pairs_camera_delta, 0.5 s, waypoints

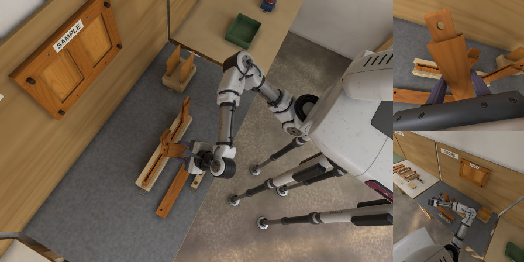R -64 74 911, -66 -18 73, 23 -97 -4, 50. Base. Camera 1143, 9 -37 -92

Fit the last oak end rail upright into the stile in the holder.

position x=-104 y=+74 z=+8 rotation rx=-14.8 ry=-25.0 rz=+18.2 grip=-10 | base forward=+0 left=+0 turn_left=+0.0
